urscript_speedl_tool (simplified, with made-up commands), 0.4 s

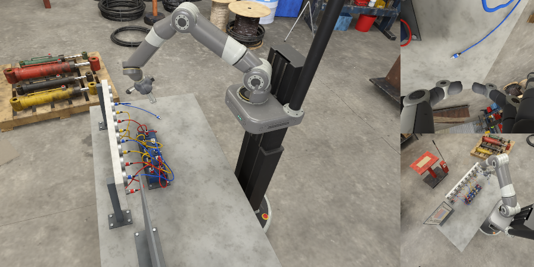R -208 977 1312, 28 88 39, -44 -24 87, 18, tips 0 -22 158, 30 125 157, 0 20 160, -30 124 157. Base. Camera 1989, 5 69 72, 100 -8 0

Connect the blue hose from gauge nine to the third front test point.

speedl(in_tool([-0.015, -0.007, 0.055, 0.76, -0.41, 1.29]), a=5)
rq_move(225)
set_thumb([0.000, 0.000, 0.000])
set_index([0.000, 0.000, 0.000])
set_middle([0.000, 0.000, 0.000])
set_ring([0.000, 0.000, 0.000])
set_base([0.000, 0.000, 0.000])
